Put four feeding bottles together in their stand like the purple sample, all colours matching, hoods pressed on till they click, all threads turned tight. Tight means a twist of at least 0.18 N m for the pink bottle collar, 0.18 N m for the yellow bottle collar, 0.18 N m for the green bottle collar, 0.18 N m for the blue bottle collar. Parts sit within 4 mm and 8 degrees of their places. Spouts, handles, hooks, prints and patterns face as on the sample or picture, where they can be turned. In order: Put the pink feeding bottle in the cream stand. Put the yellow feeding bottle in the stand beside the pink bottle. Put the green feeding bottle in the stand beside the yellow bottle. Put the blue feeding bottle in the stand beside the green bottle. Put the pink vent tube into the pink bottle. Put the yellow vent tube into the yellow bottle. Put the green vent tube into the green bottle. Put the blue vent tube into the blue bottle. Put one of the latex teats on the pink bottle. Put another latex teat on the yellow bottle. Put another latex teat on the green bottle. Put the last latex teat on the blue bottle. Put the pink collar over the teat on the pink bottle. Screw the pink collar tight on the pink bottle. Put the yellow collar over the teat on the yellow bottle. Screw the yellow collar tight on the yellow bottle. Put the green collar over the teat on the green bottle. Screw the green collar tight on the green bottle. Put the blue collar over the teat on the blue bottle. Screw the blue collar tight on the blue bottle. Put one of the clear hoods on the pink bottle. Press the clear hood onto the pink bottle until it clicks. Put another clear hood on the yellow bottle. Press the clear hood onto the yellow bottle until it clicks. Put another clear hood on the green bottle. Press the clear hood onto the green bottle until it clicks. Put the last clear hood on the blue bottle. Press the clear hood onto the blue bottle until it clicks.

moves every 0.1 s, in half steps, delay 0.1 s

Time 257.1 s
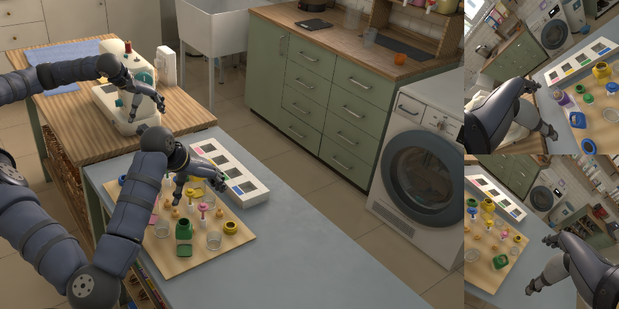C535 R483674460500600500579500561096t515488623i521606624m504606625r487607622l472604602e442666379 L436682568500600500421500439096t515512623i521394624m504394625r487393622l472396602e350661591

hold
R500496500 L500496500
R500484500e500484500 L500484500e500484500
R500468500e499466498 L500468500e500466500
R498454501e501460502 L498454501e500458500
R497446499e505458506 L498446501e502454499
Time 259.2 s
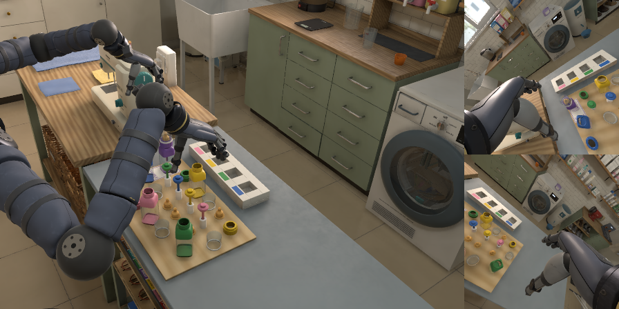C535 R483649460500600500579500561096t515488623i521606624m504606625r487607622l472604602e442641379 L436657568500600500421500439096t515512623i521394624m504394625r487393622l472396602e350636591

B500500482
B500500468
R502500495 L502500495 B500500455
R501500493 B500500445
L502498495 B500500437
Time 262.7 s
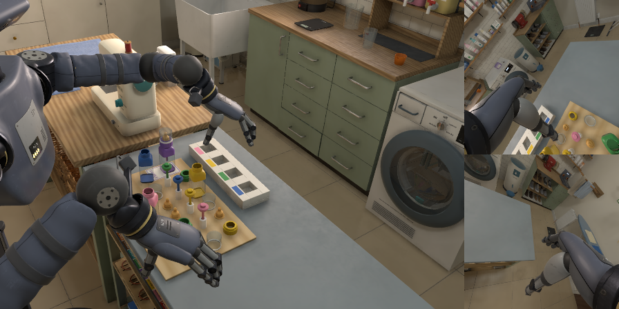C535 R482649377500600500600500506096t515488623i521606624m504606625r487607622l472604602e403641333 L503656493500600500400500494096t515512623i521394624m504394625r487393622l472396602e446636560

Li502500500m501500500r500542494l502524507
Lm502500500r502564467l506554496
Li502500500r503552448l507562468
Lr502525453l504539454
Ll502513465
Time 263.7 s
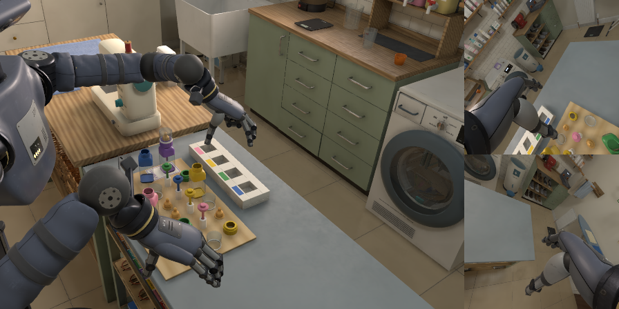C535 R482649377500600500600500506096t515488623i521606624m504606625r487607622l472604602e403641333 L503655493500600500400500495092t515507624i524402625m506399625r490460566l479461560e446635560

L448524511500532500500t500487500i500512500m500512500
L428552516500544500500t500487500i500512500m500512500
L421562519500548500500t500493500i500506500m500512500
L421566519498550501500t500494500i500505500m500505500
L422566516498550501500t500496500i500502500m500505500
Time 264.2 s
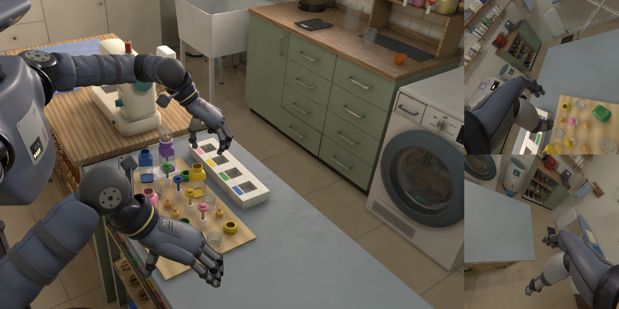C535 R482649377500600500600500506096t515488623i521606624m504606625r487607622l472604602e403641333 L487665496500600500405500530056t515490624i524419625m506418625r490459566l479460559e437642573

L421566514500548500500t501487499i499507500m500505499r500500499l500500499e431524560
L421566514501548502500t500498500i500501500m500502500r500501500l500501500e431516556
L422568516501548502500t501487498i500506499m500507498r500500499l500500499e429514550
L422566516498548501500t499505500i500497500m500499500r500500501l500500501
L420566517498550501500
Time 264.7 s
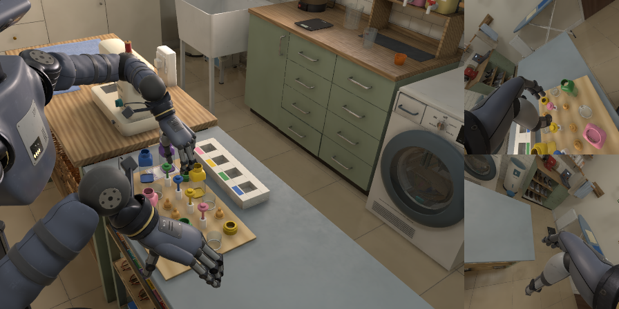C535 R482649377500600500600500506096t515488623i521606624m504606625r487607622l472604602e403641333 L465684501500600500429500570039t516479624i524425625m506424624r490460566l478461559e417649589

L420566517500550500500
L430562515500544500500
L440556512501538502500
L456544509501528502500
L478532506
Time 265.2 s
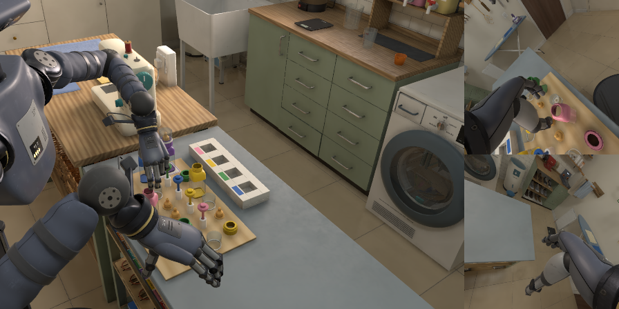C535 R482649377500600500600500506096t515488623i521606624m504606625r487607622l472604602e403640333 L445700505500600500463500593050t515486624i523421625m506421625r490460566l478461560e401650597

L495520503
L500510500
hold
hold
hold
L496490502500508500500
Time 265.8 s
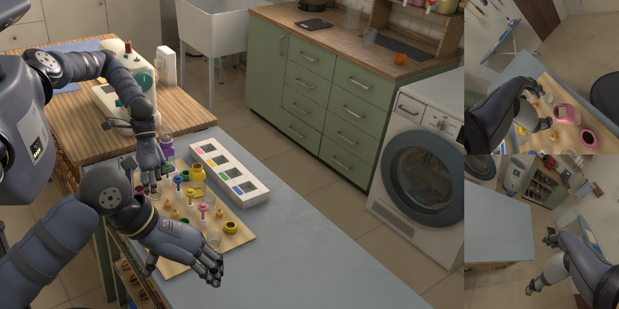C535 R482649377500600500600500506096t515488623i521606624m504606625r487607622l472604602e403640333 L444704505500600500465500594050t515486624i523421625m506421625r490460566l478461560e399651598

L491484504500516500500
L480490509500520500500
L470498512500520500500
L476506511500514500500
L489512505
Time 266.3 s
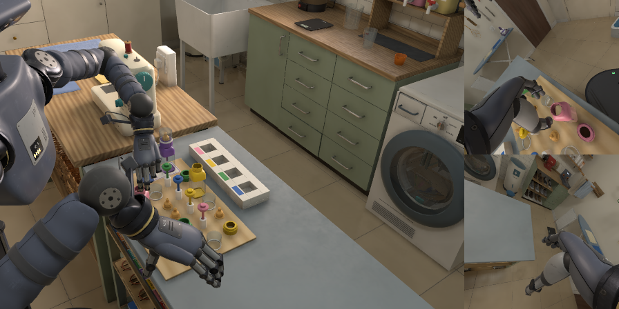C535 R483649377500600500600500506096t515488623i521606624m504606625r487607622l472604602e403640333 L440702507500600500479500598050t515486624i523421625m506421625r490460566l478461560e397648599

L496510502
L500504500
hold
hold
hold
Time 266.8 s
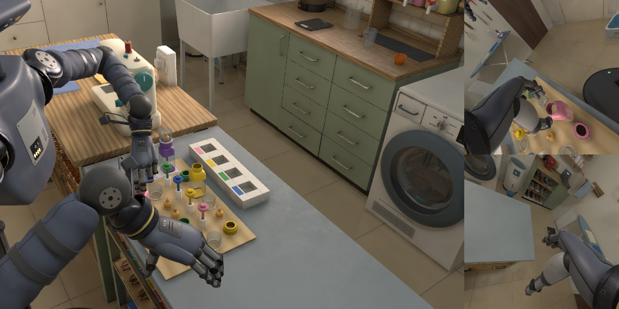C535 R482649377500600500600500506096t515488623i521606624m504606625r487607622l472604602e403640333 L438704507500600500481500598050t515486624i523421625m506421625r490460567l478461560e396648599

L495508503
L491516504
L493526503
L496532502t500495500i500504500m500503500
L498528501t500494500i500505500m500504500
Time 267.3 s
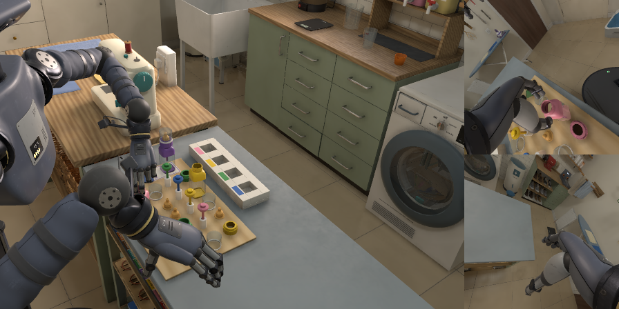C535 R482649377500600500600500506096t515488623i521606624m504606625r487607622l472604602e403640333 L437708508500600500481500598050t515486624i523421625m506421625r490460566l478461560e395649600

L498522501
L500512500t500496500i500505500m500504500
Lt500497500i500505500m500504500
Lt500497500i500505500m501504500
Lt500497500i500505500m501504500
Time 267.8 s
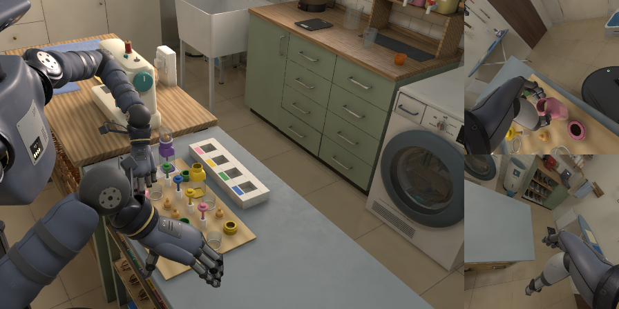C535 R482649377500600500600500506096t515488623i521606624m504606625r487607622l472604602e403640333 L437712508500600500481500598036t515479624i523429625m506427625r490460567l478461560e395651599

Lt500497500i500505500m500504500
Lt500497500i500505500m500504500
Lt500501501i501500500m500504501
Lt500501500m500504500
L501500502500498500500t500497500i500503500m499500500r500500499
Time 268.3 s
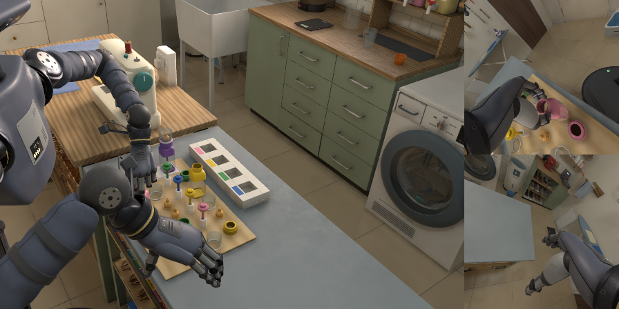C535 R482649377500600500600500506096t515488623i521606624m504606625r487607622l472604602e403640333 L437712508500600500481500598031t515478625i524433626m507433625r490460567l478461560e395651599

L501500502500496500500t501490498i499506499m500501499r500500498l501500498
L498496501r500500497
L498482501500496500500t501492499m500502499r500500497l501500497
L500462500500496500500t501492498m500503498r500500497
L500432500500492500500t501491498i499506498m500504498r500500497l501500497
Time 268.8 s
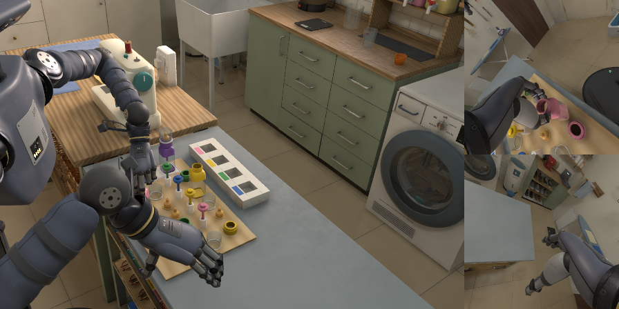C535 R482649377500600500600500506096t515488623i521606624m504606625r487607622l472604602e403640333 L437709508500600500478500597028t515476624i524434626m506432625r490460563l479461557e394650600

L502406499500486500500t501490498m500504499r500500497
L502396504500484500500t500489498i499507498m500505499r500500497l500500498
L506396513500484500500t501487497i499508498r500500497l500500498
L519410537500484500500t501486497m500506498l500500498
L535432561498484501500t501485496i499509498r500499498l500499498
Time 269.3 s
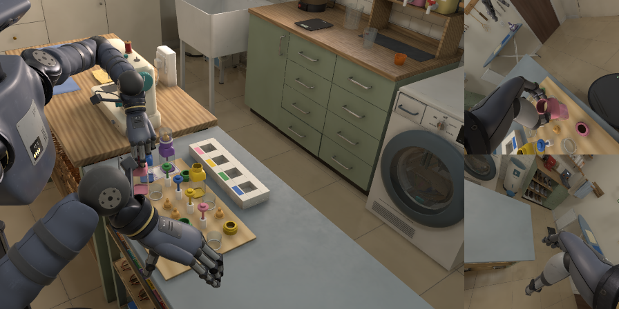C535 R482649377500600500600500506096t515488623i521606624m504606625r487607622l472604602e403640333 L438683510501600500465500594027t515476624i524434625m506433625r490460559l479460554e392641602

L546466580498484501500r500499498l500499498
L552498593501486502500
L553514597500486500500t501486497r500499499l500499499
L552520595500484500500
L552522593502484499500
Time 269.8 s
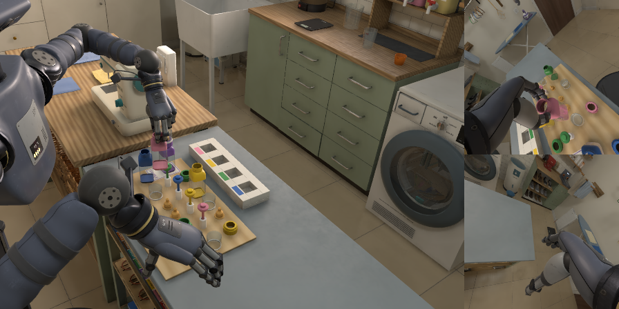C535 R482649377500600500600500506096t515488623i521606624m504606625r487607622l472604602e403640333 L451679534500600499452501587027t515476624i524434626m506433625r490459557l478459551e380632605

L552524593502484499500r499499499
L552522593500484500500
L550522594500484500500
L552522593502484499500
L552520593502484499500
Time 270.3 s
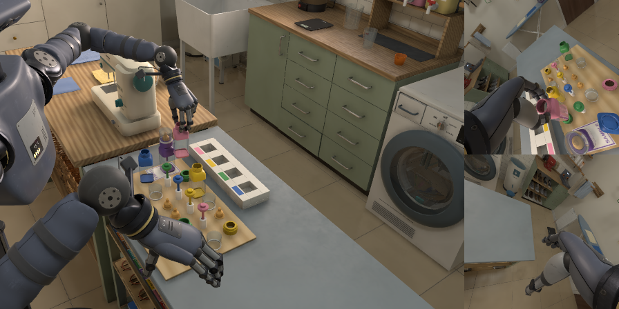C535 R482649377500600500600500506096t515488623i521606624m504606625r487607622l472604602e403640333 L465685561500600499439500579027t515476624i524435626m506433625r490458556l478459551e378631606

L552520593502484499500
L552522593500484500500e527512496
L552522593500484500500
L551522591502484499500
L541534576502486499500
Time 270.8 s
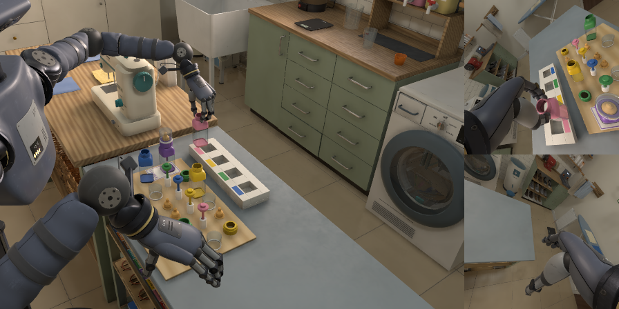C535 R482649377500600500600500506096t515488623i521606624m504606625r487607622l472604602e403641333 L480691587500600499427500569027t515476624i524435626m506433625r490458556l478459551e385635604

L532544556502488499500
L516540530
L505530511502498499500
L500516500
L499504498
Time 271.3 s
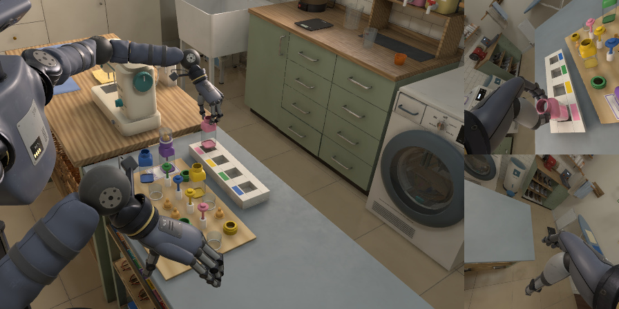C535 R482649377500600500600500506096t515488623i521606624m504606625r487607622l472604602e403641333 L486701597500600500423500563027t514476624i524435626m506433625r490458556l478459551e392641602

hold
L500500500
hold
hold
Lt502485497r500499500
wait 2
L497502499
L496506500500502500500
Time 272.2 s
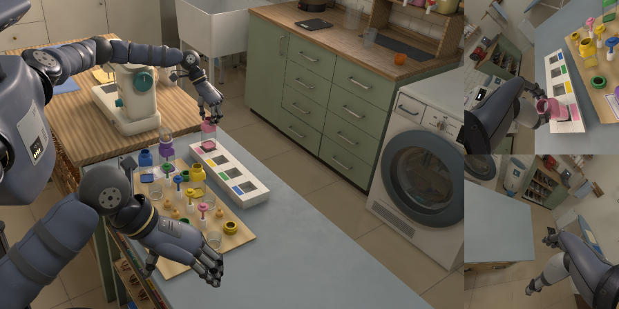C535 R482649377500600500600500506096t515488623i521606624m504606625r487607622l472604602e403641333 L486701597500600500423500563027t515476624i524434626m506433625r490457556l478459551e392641602

L496510500
L500512500
L500512500
L500514500
L500520500
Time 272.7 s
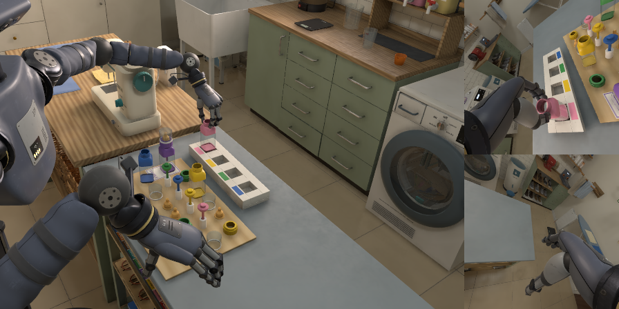C535 R482649377500600500600500506096t515488623i521606624m504606625r487607622l472604602e403641333 L485704597500600500423500564027t515476624i524434626m506433625r490457556l478459551e392642602

L500526500
L500526500
L500522500
hold
L499502498
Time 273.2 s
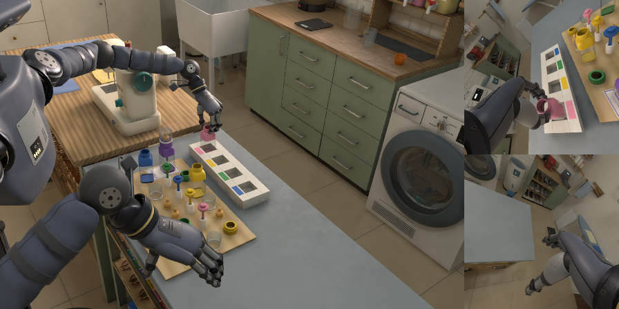C535 R482649377500600500600500506096t515488623i521606624m504606625r487607622l472604602e403641333 L485711597500600500423500564027t515476624i524434626m506433625r490457556l478459551e393644601

hold
hold
L498500501500498500500t502489498i499506499m500505499
Lt501496499i500502499m500502499
L500500500500498500500t500501500i500499500m500499500
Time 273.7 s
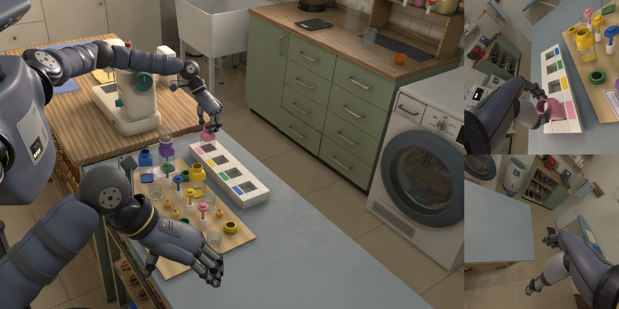C535 R482649377500600500600500506096t515488623i521606624m504606625r487607622l472604602e403641333 L485711597500600500423500563027t515476624i524434626m507433625r490457556l478459551e393644601

L500500500500496500500t500502500i500498500m500498500
Lt500503500i500497500m500496500
L500496500500498500500t499500500i499500500m500499500
L500484500500498500500t500504500i500494500m500495500r500500501l500500501
L501470497500496500500t500508500i500489500m500492500r500501502
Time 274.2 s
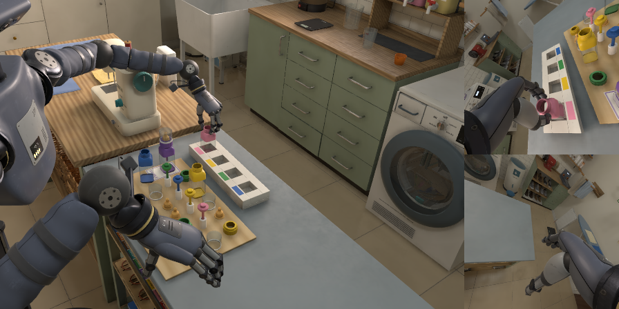C535 R482649377500600500600500506096t515488623i521606624m504606625r487607622l472604602e403641333 L485710597500600500421500561033t515478624i524432626m507430625r490457556l478459551e393644601

L498456477500486500500t500507500r500502506l501502505
L494448452500474500500m500494500r500501504l500501503
L489466428500470500500i499498500l501503504
L489490408500468500500r500500502l501502503
L490500401498466501500l501501503
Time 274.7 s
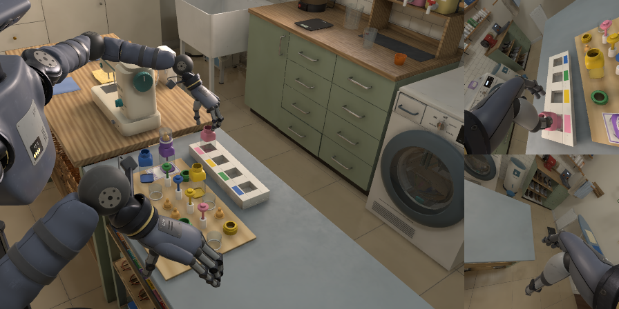C535 R482649377500600500600500506096t515488623i521606624m504606625r487607622l472604602e403641333 L484700585500600500411500545050t515486624i524420626m507421625r490459561l478461556e386638604

L490502401498466501500r500500502
L490504401500466500500r500500502
L488502402500466500500r500500502l500499501e526510495
L488502402500466500500r500500502e539520489
L492500405500468500500
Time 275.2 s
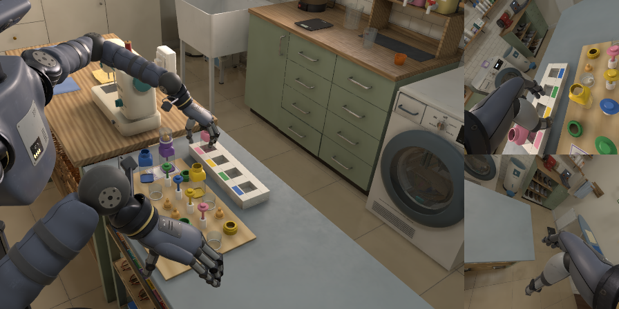C535 R482649377500600500600500506096t515488623i521606624m504606625r487607622l472604602e403641333 L480701557500600500401500515050t515486624i523420626m507420625r490459565l479461559e388639604

L492502416497472499500r500501501
L493504433499476498500
L497510460500486500500
L498516481
L498514496
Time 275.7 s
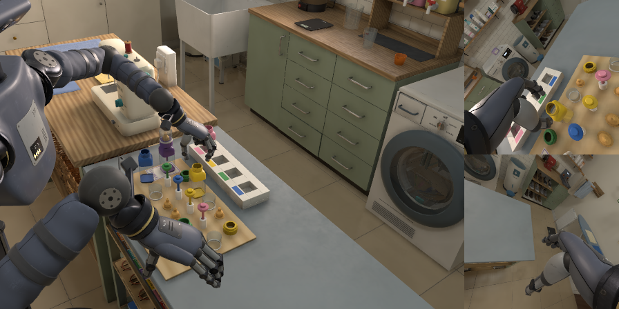C535 R482649377500600500600500506096t515488623i521606624m504606625r487607622l472604602e403641333 L479703539500600500400500494050t515486624i523420626m507420625r490460566l479461559e399647599

hold
hold
L500500500
hold
hold
L500510500
